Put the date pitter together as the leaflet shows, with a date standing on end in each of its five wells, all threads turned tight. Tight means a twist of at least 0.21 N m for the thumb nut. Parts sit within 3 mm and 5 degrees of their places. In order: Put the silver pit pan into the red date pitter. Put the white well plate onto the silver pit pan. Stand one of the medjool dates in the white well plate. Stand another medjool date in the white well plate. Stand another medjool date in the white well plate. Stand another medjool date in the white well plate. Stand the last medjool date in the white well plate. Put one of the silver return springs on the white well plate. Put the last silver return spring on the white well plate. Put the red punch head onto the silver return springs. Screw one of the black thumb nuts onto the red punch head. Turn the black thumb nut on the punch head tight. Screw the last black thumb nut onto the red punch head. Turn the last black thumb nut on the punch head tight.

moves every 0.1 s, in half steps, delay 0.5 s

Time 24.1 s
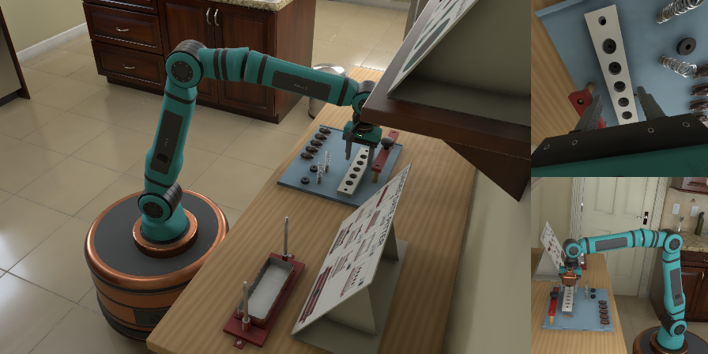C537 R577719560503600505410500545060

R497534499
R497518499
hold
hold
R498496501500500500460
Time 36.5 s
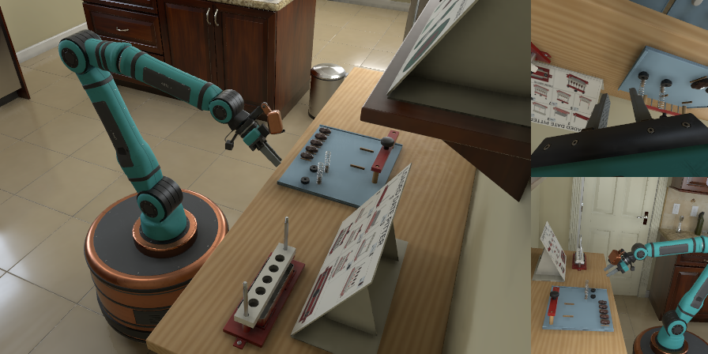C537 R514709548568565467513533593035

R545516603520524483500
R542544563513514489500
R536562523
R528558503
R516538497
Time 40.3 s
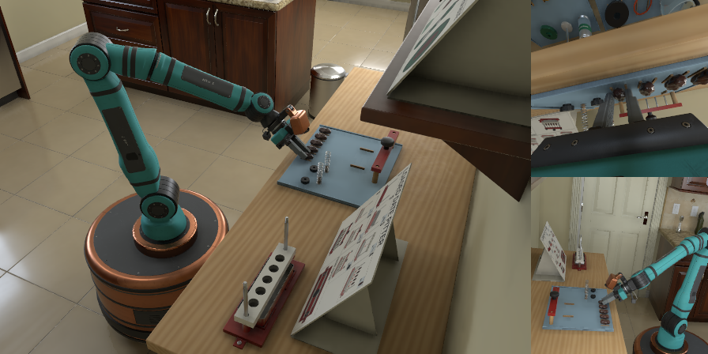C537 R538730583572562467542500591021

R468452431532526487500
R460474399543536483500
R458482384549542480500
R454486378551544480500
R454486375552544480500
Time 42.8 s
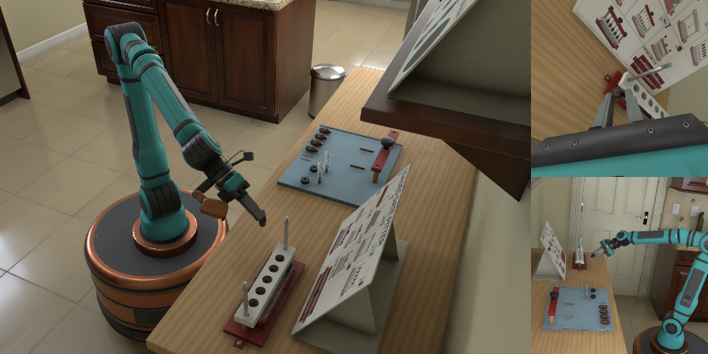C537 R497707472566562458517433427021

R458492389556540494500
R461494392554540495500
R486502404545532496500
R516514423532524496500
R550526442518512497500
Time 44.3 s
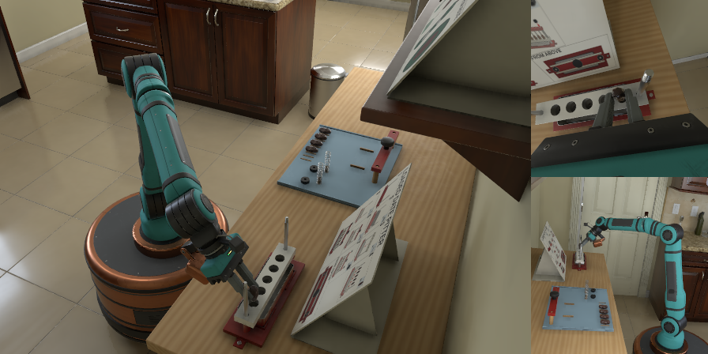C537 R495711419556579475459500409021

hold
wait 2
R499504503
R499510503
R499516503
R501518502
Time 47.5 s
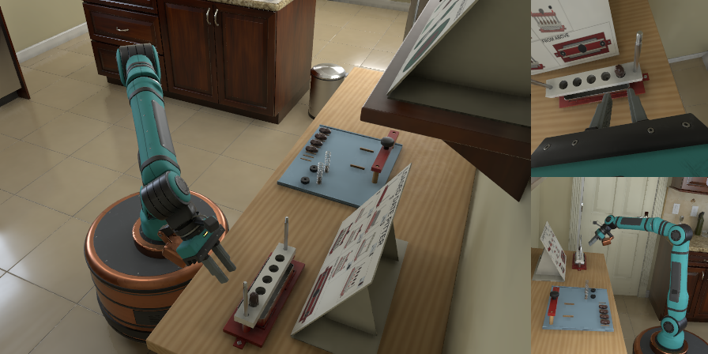C537 R480705431557577471463492407028

R544502638450454521500
R543502641451452525500
R543502642452452526500
R543502643452452525500
R543502643455452527500
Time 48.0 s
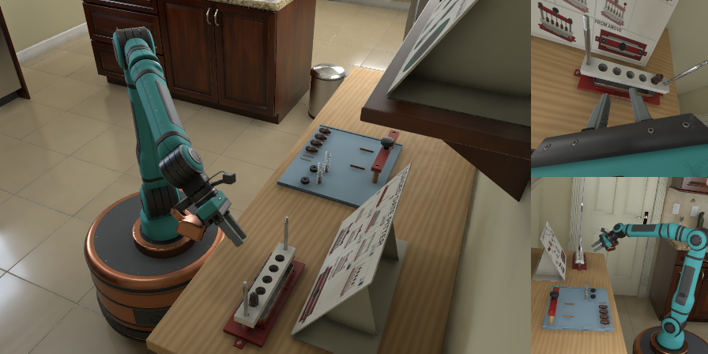C537 R490705462564564458498446416035

R542504642455450527500
R542504644456448527500
R542504643457448528500
R543502644457448526500
R543504643457448527500
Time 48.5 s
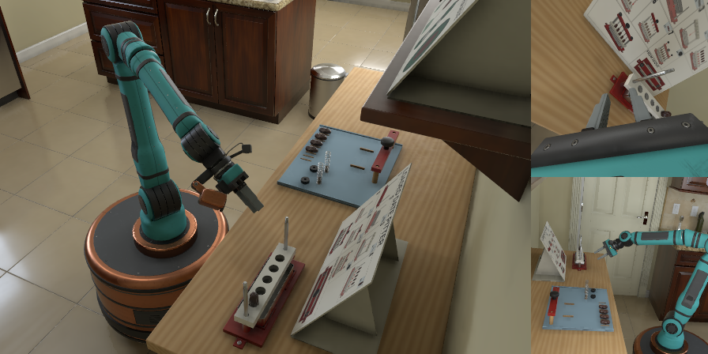C537 R499706490567561458534424444035

R543504642456448524500
R544504642457448524500
R544504643458448522500
R543504642457448522500
R543504639457450522500
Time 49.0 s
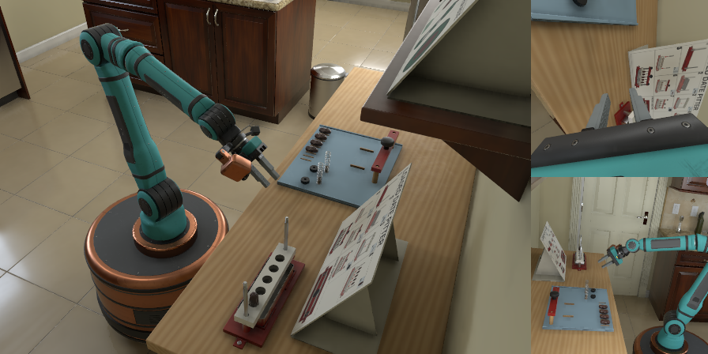C537 R509707522569562463564424491035

R541504633456454519500
R540504626456456519500
R538504624454460519500
R540502625452460518500
R541502624451462517500
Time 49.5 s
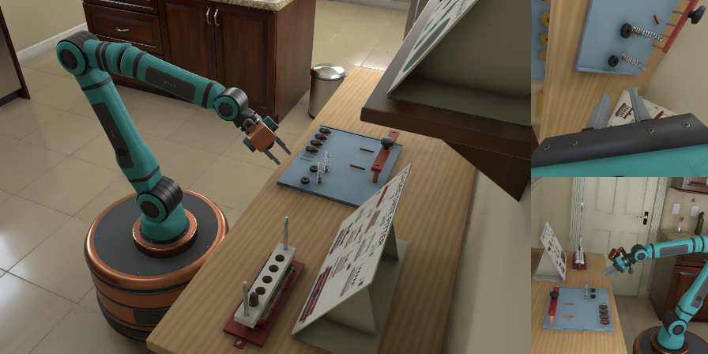C537 R518709553571563468570443542035

R541504622451460518500
R541520600458468516500
R540546560474480511500
R537562519
R528558498
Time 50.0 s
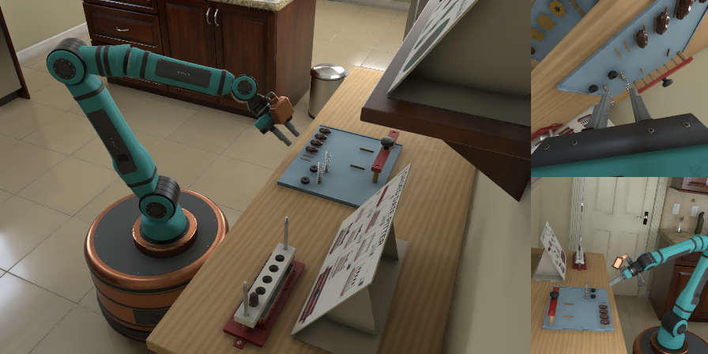C537 R527710582571562468556476579035

R515538495
R505516497
hold
hold
hold
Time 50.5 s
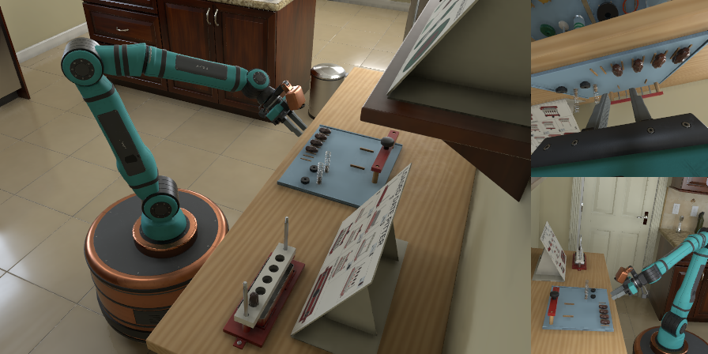C537 R536718597572561466542500591035

hold
hold
R496498497
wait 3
R504508498
R509518496
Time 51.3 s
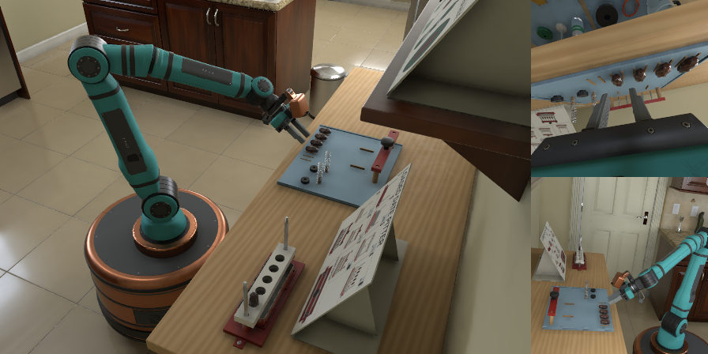C537 R537722596572561467542500591035

R518530492499498498500
R523534492
R522532490
R516524492
R509512496
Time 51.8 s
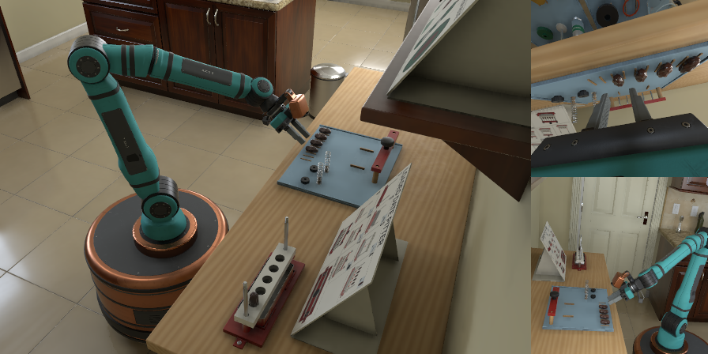C537 R538723596572561466543500591035

R504504498
hold
R497498499500500500483
hold
hold
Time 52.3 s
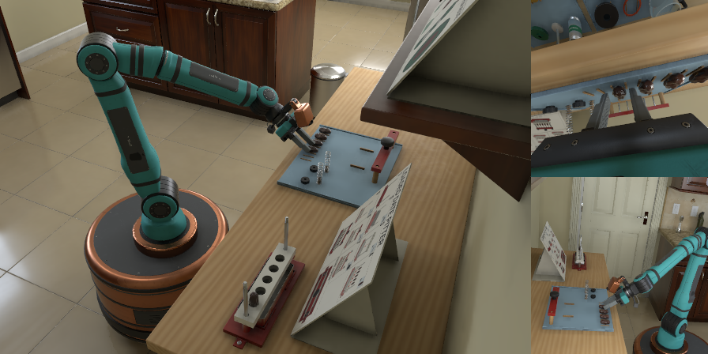C537 R542730594572561467542500591035

R498498501
hold
hold
R496486502
R495470503
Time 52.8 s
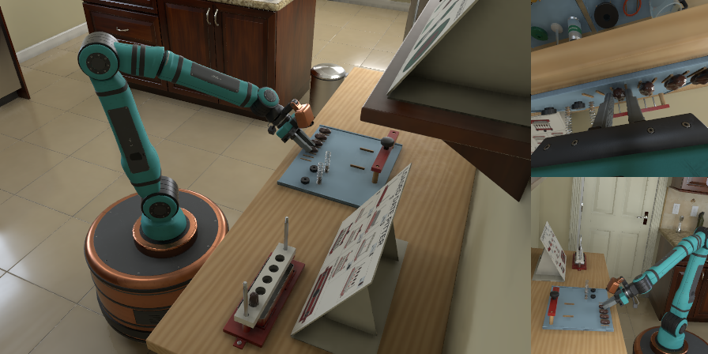C537 R542730594572561467542500591021

R490442502
R485426496502502499500
R475432465515512495500
R467452429532524488500
R459474397547534482500
R455482383552540479500
R453486377554542481500
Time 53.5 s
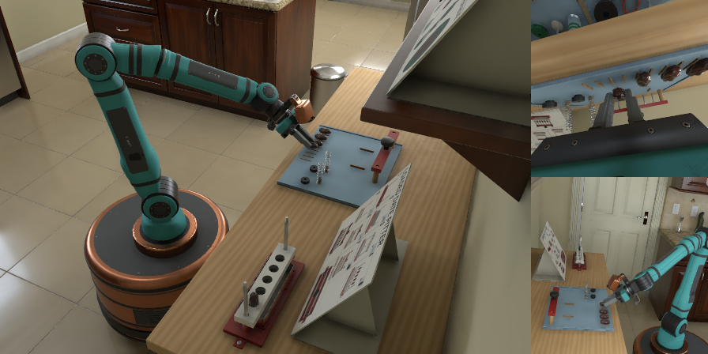C537 R541722594572561467542500591021

R453486374554544479500
R455486373550546479500
R454484372548548478500
R455484371545550478500
R453484369545550478500
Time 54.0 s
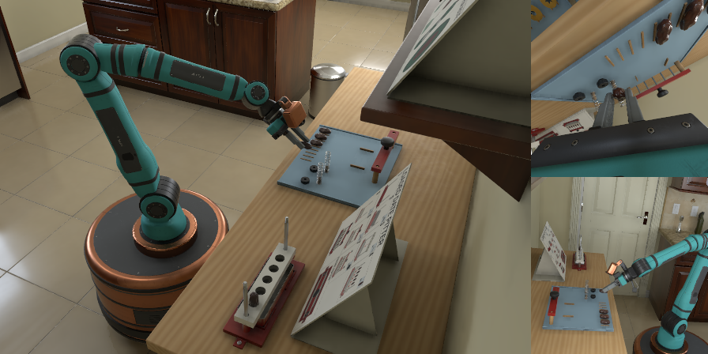C537 R533715573572563470560466573021

R453486371545552477500
R452486370546552478500
R452488369544552477500
R453488370543550477500
R453488370543550474500
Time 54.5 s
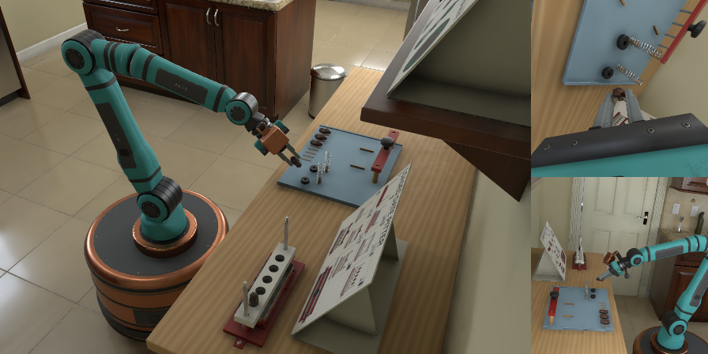C537 R523712544572562468570434529021

R453486369544550475500
R453488368544552474500
R452488370546550476500
R453488370547550477500
R453488372547548476500
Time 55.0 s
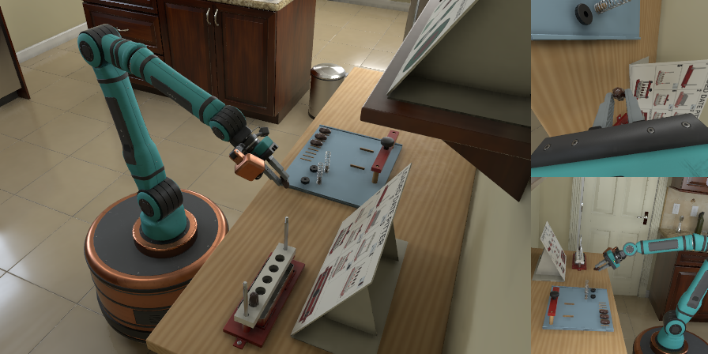C537 R513710516570561463557421478021

R454490372548548476500
R453488371548548475500
R454488374550548481500
R454490378552546486500
R454490381554544491500
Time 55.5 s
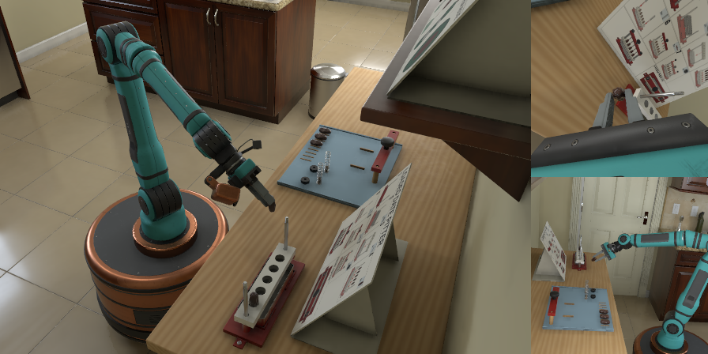C537 R503707486567562459525429434021

R455492383556544493500
R455492385556544495500
R460494390554542495500
R487502404545534496500
R517514420533524497500
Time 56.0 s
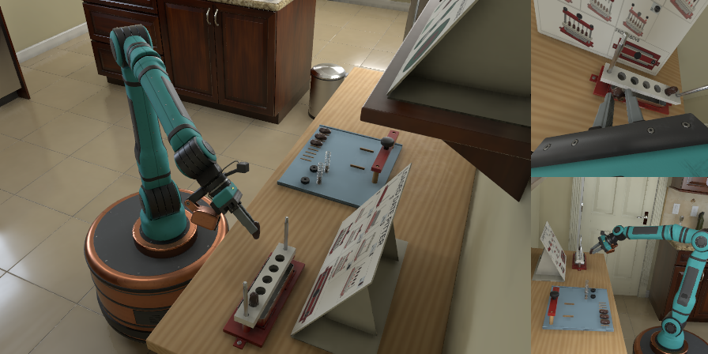C537 R493705458562569462488460409021

R550526442
R563532455506504499500
R557526472
R543518483
R521508493
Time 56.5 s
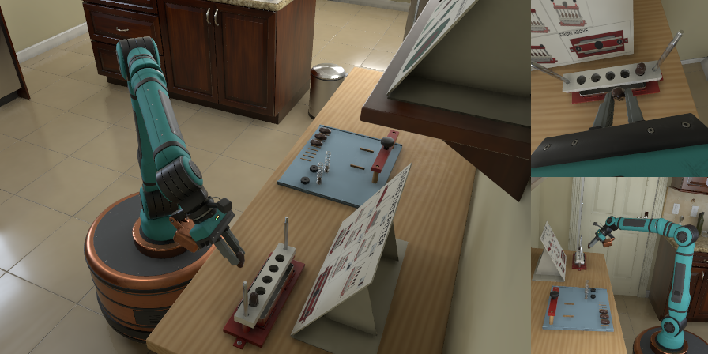C537 R488705435555579474460497408021

hold
hold
hold
hold
R500496504
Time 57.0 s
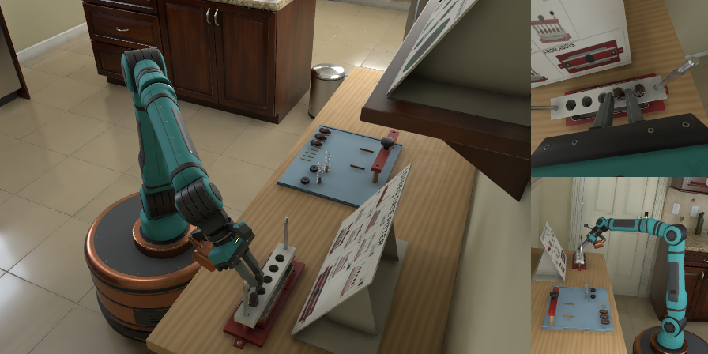C537 R498711427555580475459500409021

R501496506
hold
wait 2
R501504502
R501510502
R501516502
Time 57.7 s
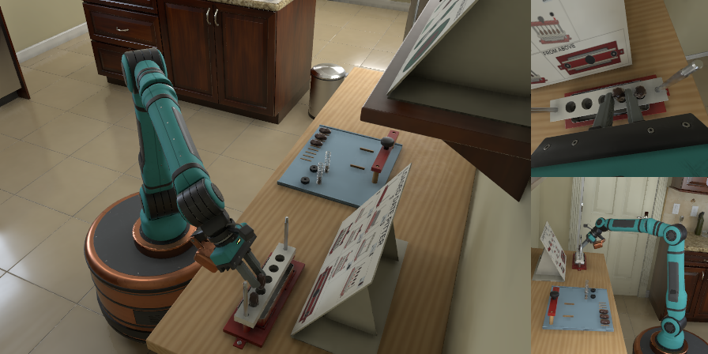C537 R499711428555580475459500409021

R500518504
R500518504
R499516503
hold
hold
hold
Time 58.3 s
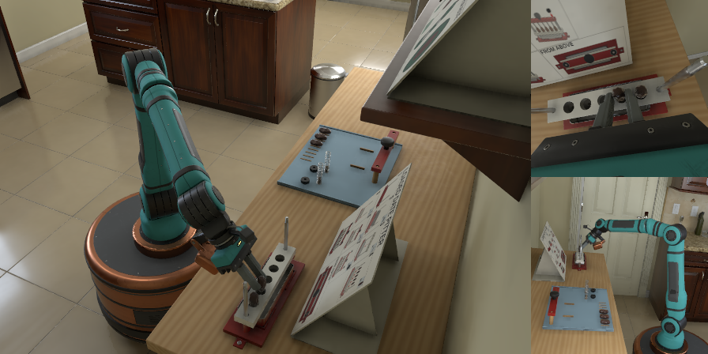C537 R499714428555580475459500409021

R500498504500500500507
hold
hold
hold
hold
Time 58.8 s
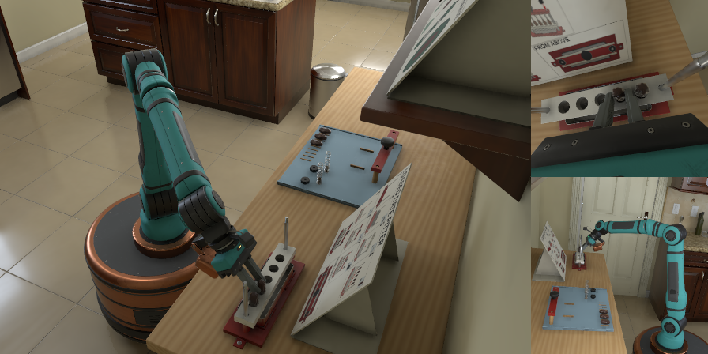C537 R499716428555580475459500409021

hold
R494486505
R484476509
R466458518
R448446526
R429444541497500499500
R422450555494496501500
R454468582477484502500
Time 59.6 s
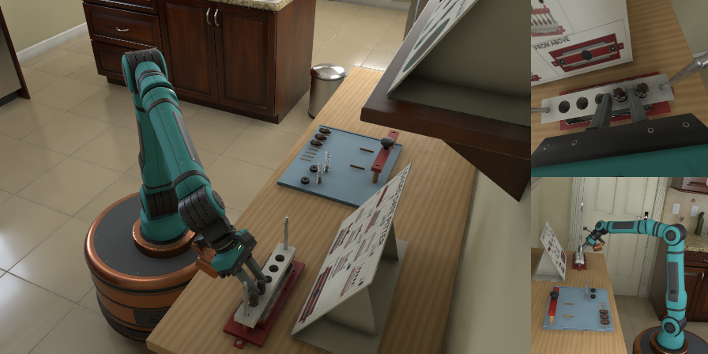C537 R498716428555580475459500409028

R496484603460470505500
R531498621448460506500
R542500627443458508507
R544498631442458507500
R544498634442456507500
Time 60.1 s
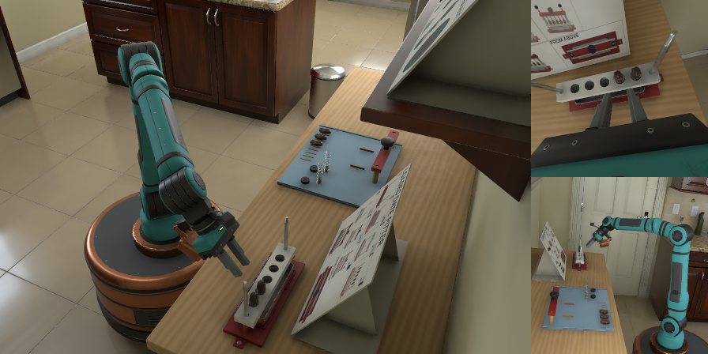C537 R485705436555579474460498408028

R544500637447454512500
R543502641449452519500
R545502644452452524500
R545502645452452524500
R543502644452450525500
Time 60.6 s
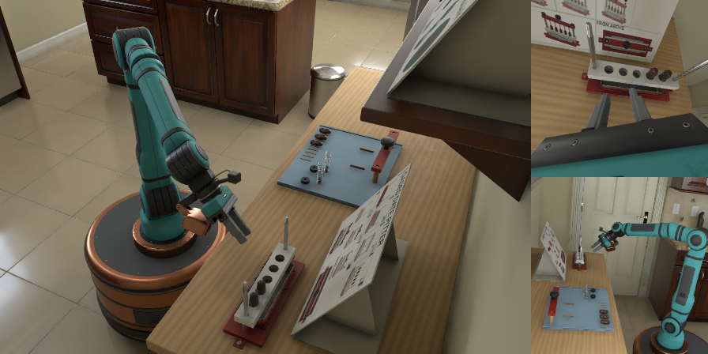C537 R492705462562568461489459410035

R543504644454450524500
R543504644456448525500
R545504645457448525500
R544504644456448526500
R544504646456448524500
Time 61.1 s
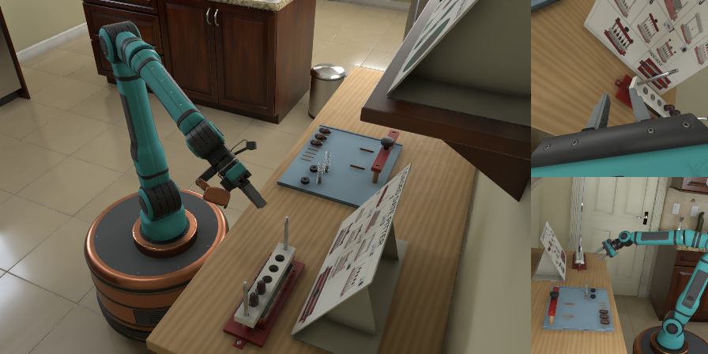C537 R502706494566563459527429435035

R544504644456448525500
R544504646456448522500
R542504644455448523500
R542504641456448520500
R543504641456448520500
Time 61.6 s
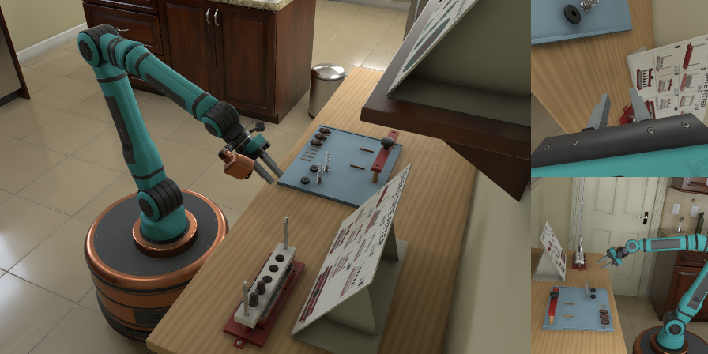C537 R512707525569562463560422481035

R545504641455450521500
R543504638455454521500
R541504631453458518500
R539504627452460517500
R541504629451462518500
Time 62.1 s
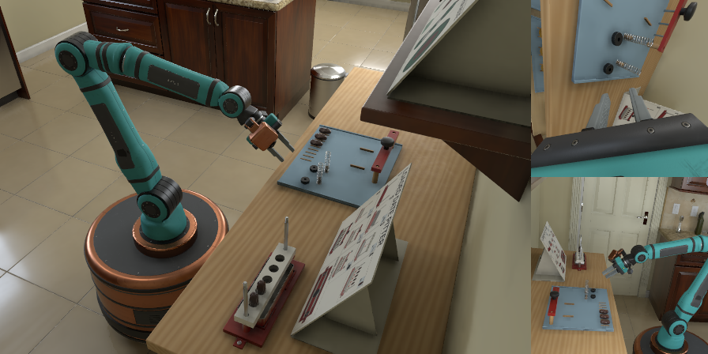C537 R521708557571563469570437533035

R543504629448462519500
R542504626447462520500
R540520598457470514500
R541548555474482508500
R537564515
